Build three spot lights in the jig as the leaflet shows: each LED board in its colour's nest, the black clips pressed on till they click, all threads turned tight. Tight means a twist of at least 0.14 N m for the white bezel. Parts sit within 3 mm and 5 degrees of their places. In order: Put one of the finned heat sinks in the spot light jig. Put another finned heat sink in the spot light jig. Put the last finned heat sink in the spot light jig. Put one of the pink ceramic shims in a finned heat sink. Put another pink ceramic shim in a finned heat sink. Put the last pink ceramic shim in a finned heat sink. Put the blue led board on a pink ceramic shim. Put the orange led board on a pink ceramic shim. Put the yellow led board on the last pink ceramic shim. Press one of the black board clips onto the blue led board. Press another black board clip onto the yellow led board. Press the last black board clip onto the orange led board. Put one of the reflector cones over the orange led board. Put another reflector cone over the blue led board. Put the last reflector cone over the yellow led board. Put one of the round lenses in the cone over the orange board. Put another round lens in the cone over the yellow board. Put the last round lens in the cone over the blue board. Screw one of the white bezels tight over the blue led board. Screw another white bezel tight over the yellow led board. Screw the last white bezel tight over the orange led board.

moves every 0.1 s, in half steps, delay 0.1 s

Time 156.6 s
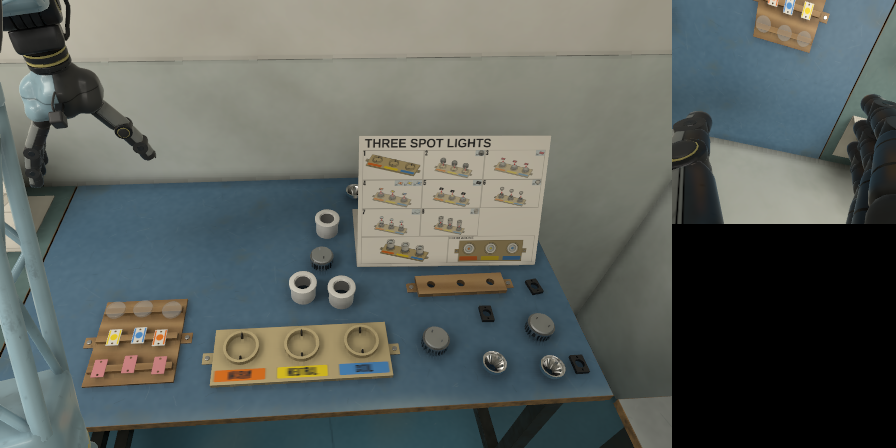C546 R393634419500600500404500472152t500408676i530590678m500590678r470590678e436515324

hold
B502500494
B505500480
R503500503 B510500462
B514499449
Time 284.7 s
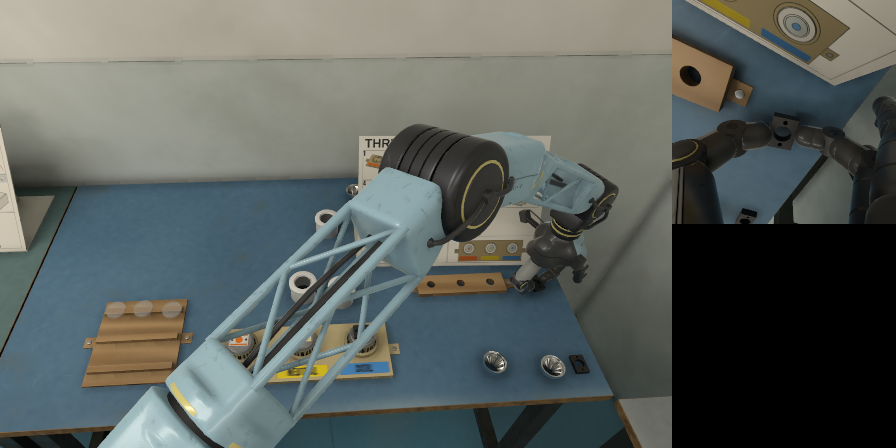C546 R616712414500600500589500546021t500476658i530599675m500520659r470600673e532589356

R435432480500528500500i500496501r500496503e436402509
R400448473500542500500e419390511
R383470465500550500500e413400511
R378492461500554502500
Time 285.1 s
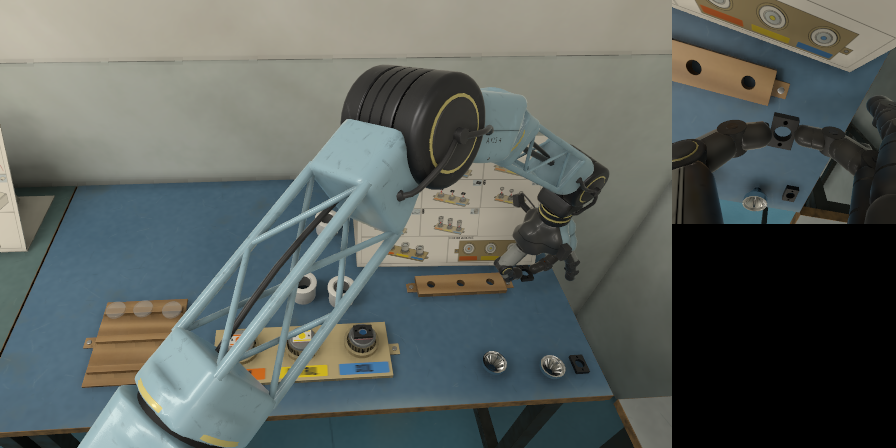C546 R601699409501600501597499526021t500476658i530595676m500520659r470596676e521570357

R373500462500556502500
R373500462498556501500
R373500462498554501500
R373500462498554501500
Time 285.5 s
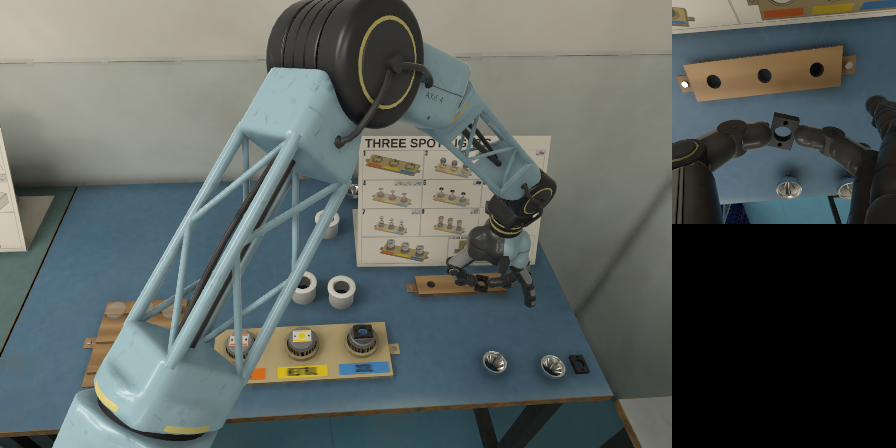C546 R576699401501600501599499486021t500476658i530594676m500520659r470595676e502554359

R374500460500554502500
R373500462500554502500
R375502463498554501500
R375502463498554501500
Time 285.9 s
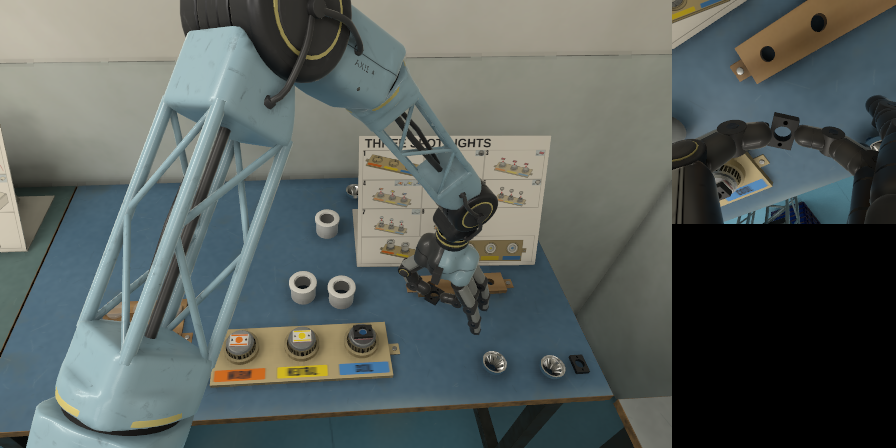C546 R550699393501600501586500449021t500476658i530594676m500520659r470595676e485543358

R375500463498554501500
R375500463500554502500
R375500463500554502500
R376502461500554502500
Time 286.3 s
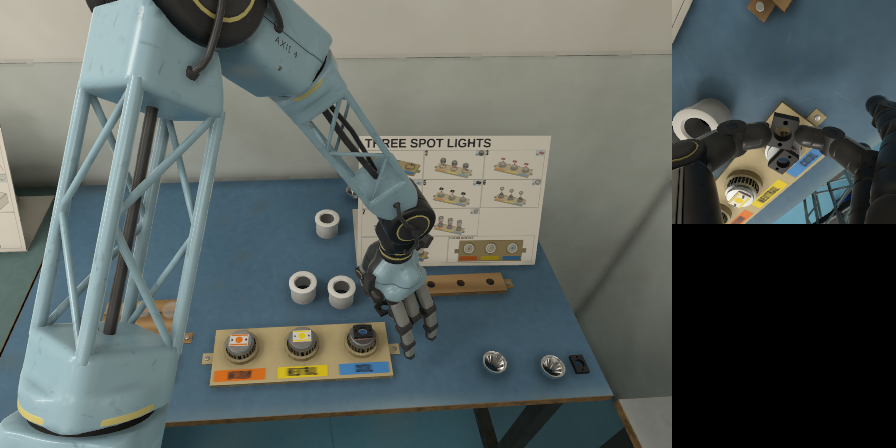C546 R525699385500600501560500420021t500476658i530594676m500520659r470595676e467535357

R376500461498554501500
R384502463498550501500
R396502470498544500500
R416504475500536500500
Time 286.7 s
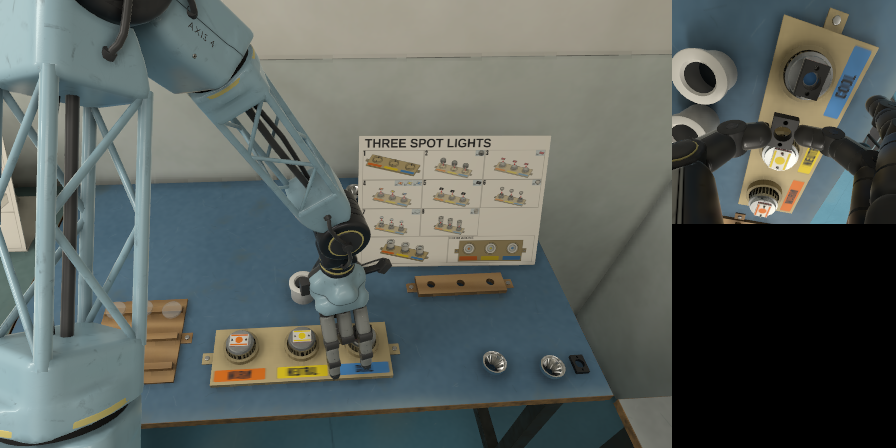C546 R500699377500600500526500403021t500476658i530594676m500520659r470595676e450530353

R435504480500528502500e452494492
R454506484500518502500
R471510491498510501500
R486512497
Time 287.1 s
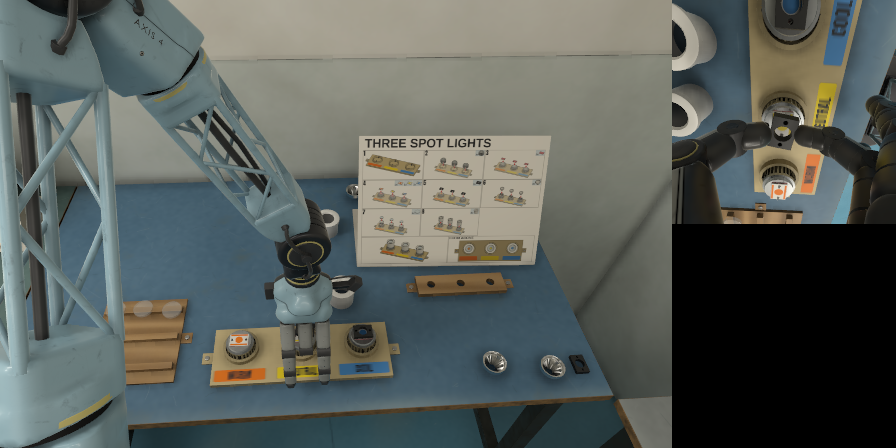C546 R488700373500600500508500400021t500476658i530594676m500520659r470595676e440528351

R496510499500502502500
R500506500
R500504500
hold
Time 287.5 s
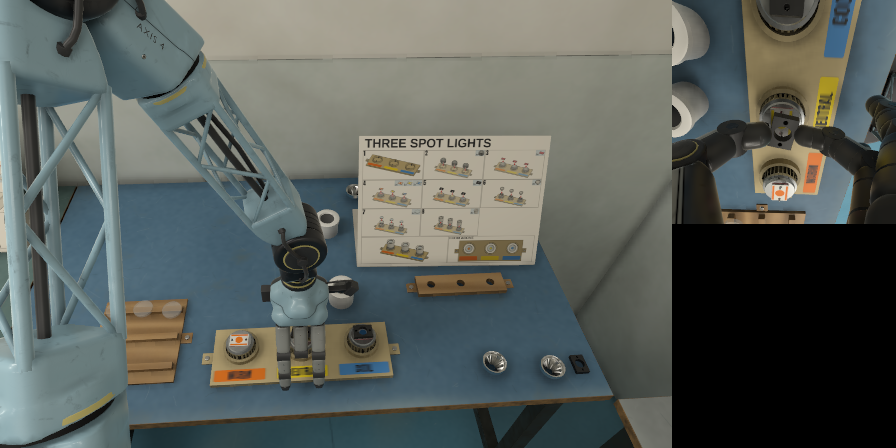C546 R487702373500600500507500400021t500476658i530594676m500520659r470595676e440529352

hold
hold
R502498500502488499500
R502496500502476499500
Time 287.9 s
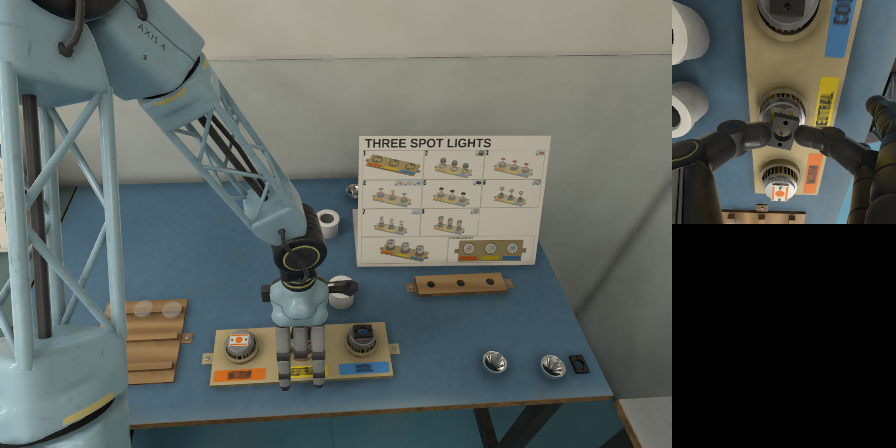C546 R487702373500600500507500400021t500476658i530594676m500520659r470595676e440529352

R500496500502476500500
R500498500502482500500
R500498500502490500500
R500498500500494500500
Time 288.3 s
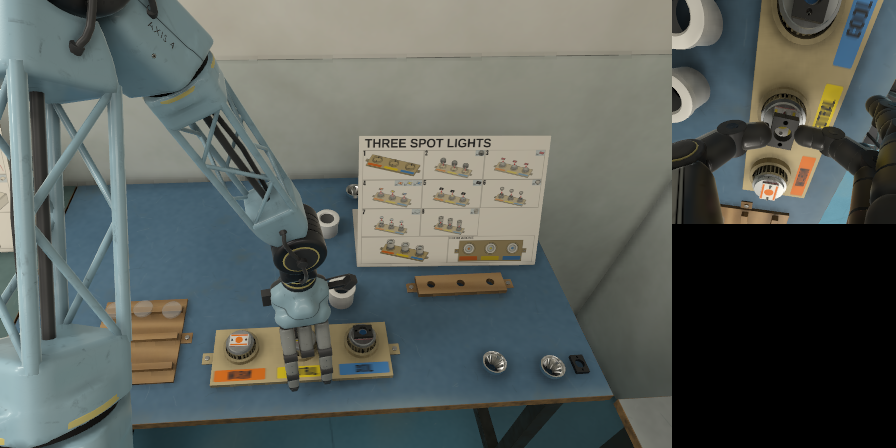C546 R487702373500600502522502403021t500476658i530594676m500520659r470595676e443528350

hold
hold
hold
hold
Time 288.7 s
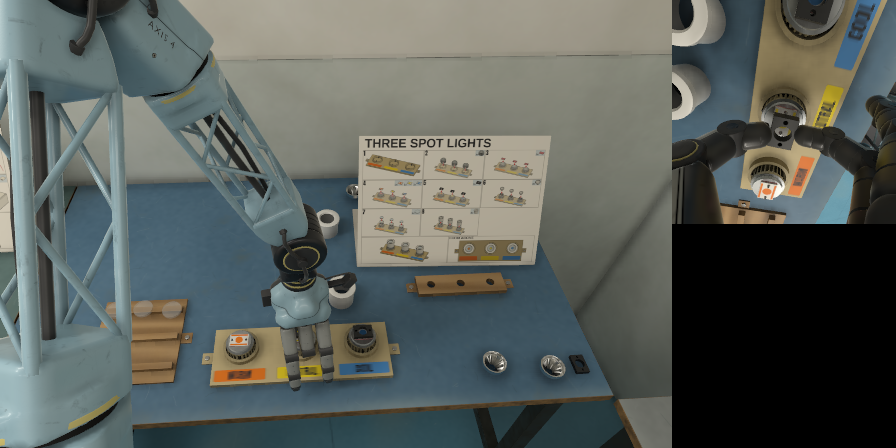C546 R487702373500600501524501403021t500476658i530594676m500520659r470595676e444527350

R500506500501500502500
R500510500
R502510499501500502500
R498508500
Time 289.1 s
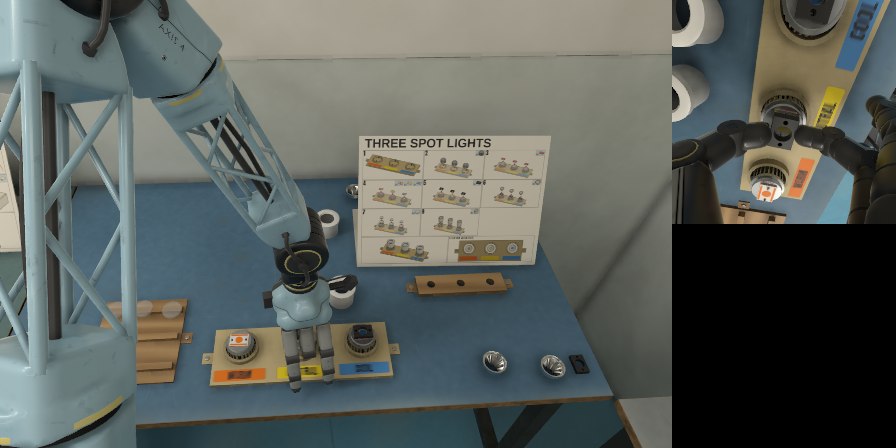C546 R487703373499600502524502403021t500476658i530594676m500520659r470595676e446528351

R500506500
R502506500
R500508500
R498508500
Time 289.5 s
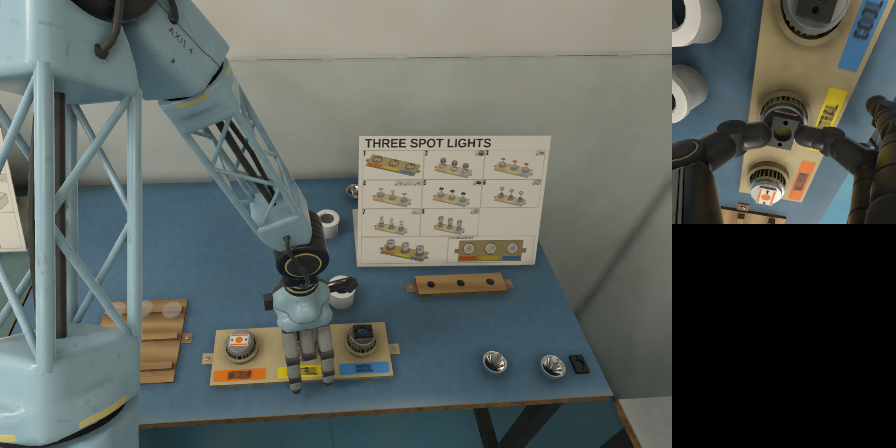C546 R487704373498600502524503403021t500476658i530594676m500520659r470595676e448528352

R500500500
R500498500
hold
hold
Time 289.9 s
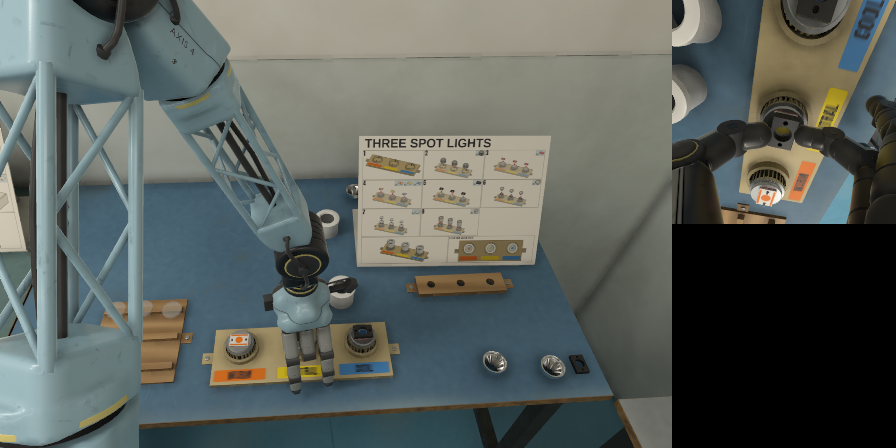C546 R487705373498600502524503403021t500476658i530594676m500520659r470595676e448528352

hold
hold
Rt500506497i500502500m500492498r500500499
R500504500t500510495i500505498m500486494r500504498
R500508500t500515492i500504499m500478488r500503498
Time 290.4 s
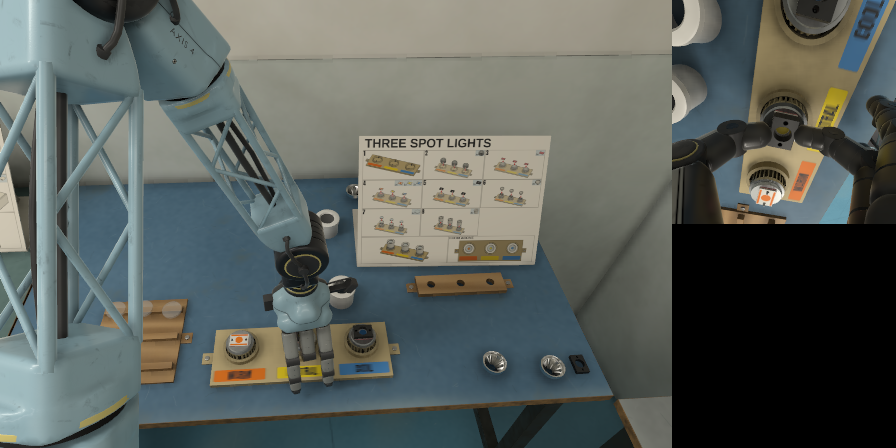C546 R487705373498600502524503403021t500476657i530596676m500520659r470595676e448528352

R500512500i500501500m500477488r500501499
R500516500t500515493i500498501r500498501
R500518500t500515493i500497501m500479491
R500522498i500497501m500478490r500498501
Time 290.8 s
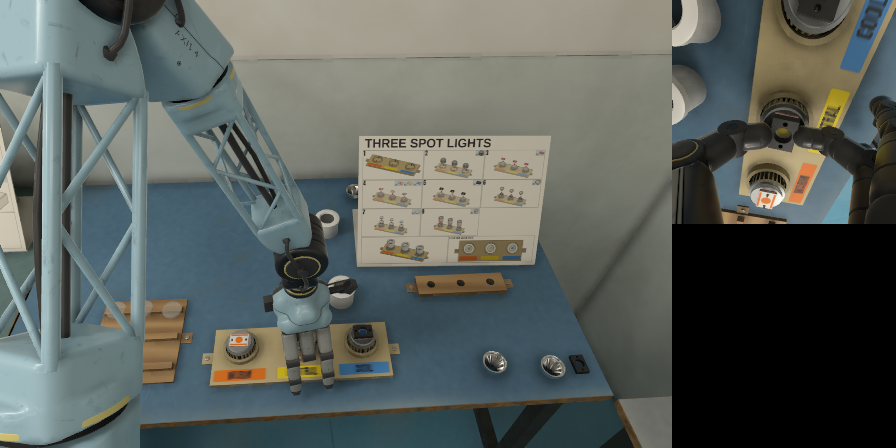C546 R487706374498600503524503403019t500477656i530597675m500519657r470596675e449529352

R500526498
R502500500500500500500
R500498500498500500500
R500502500
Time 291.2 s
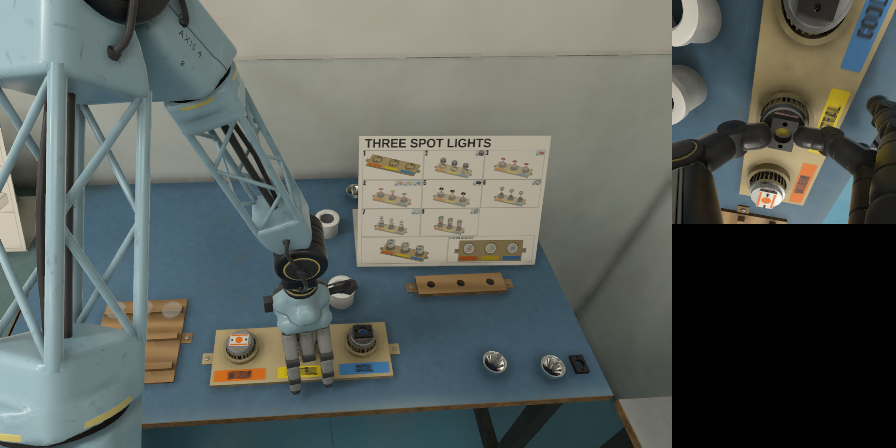C546 R487705374498600504524504403019t500476657i530595676m500519658r470595676e450529352

Rm500477488
hold
hold
R500502498t500512495m500481491
Rt500504498m500492497
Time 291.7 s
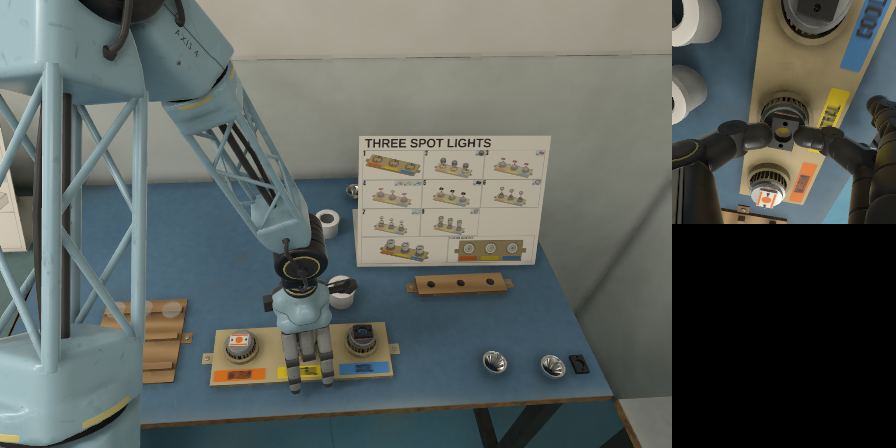C546 R487705374498600503524503403019t500477657i530595676m500519658r470595676e449529352

R500500498t500499500m500499500
R500500500498502500500m500501500
Rt500499500
R502502500
